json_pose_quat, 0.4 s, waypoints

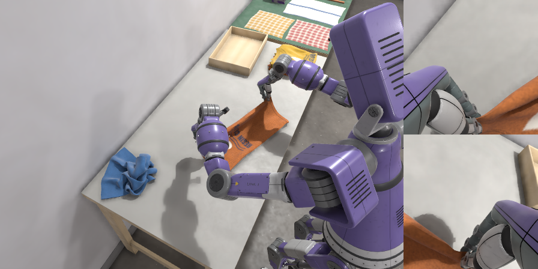R 584 -229 94, -35 -3 -94, 93 8 -35, 0, tips 15 38 125, 21 51 126, 4 52 126, -12 48 122. L 549 179 93, -35 -3 -94, -93 -8 35, 0, tips 16 -36 125, 21 -50 126, 5 -49 126, -12 -47 122. Base. Camera -52 651 1091, 50 -37 -78, -60 -80 0
{"right": {"position": [0.584, -0.229, 0.094], "rotation": [0.119, -0.667, -0.724, 0.130], "gripper": 0.000, "thumb": [0.015, 0.038, 0.125], "index": [0.021, 0.051, 0.126], "middle": [0.004, 0.052, 0.126], "ring": [-0.012, 0.048, 0.122]}, "left": {"position": [0.549, 0.179, 0.093], "rotation": [0.129, 0.725, -0.666, -0.121], "gripper": 0.000, "thumb": [0.016, -0.036, 0.125], "index": [0.021, -0.050, 0.126], "middle": [0.005, -0.049, 0.126], "ring": [-0.012, -0.047, 0.122]}, "base": [0.000, 0.000, 0.000]}

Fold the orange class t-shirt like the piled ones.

{"right": {"position": [0.603, -0.227, 0.069], "rotation": [0.116, -0.667, -0.725, 0.124], "thumb": [0.021, 0.085, 0.096], "index": [0.018, 0.023, 0.110], "middle": [0.005, 0.036, 0.117], "ring": [-0.012, 0.047, 0.121]}, "left": {"position": [0.569, 0.181, 0.069], "rotation": [0.124, 0.726, -0.666, -0.116], "thumb": [0.022, -0.084, 0.097], "index": [0.018, -0.021, 0.110], "middle": [0.005, -0.035, 0.117]}}
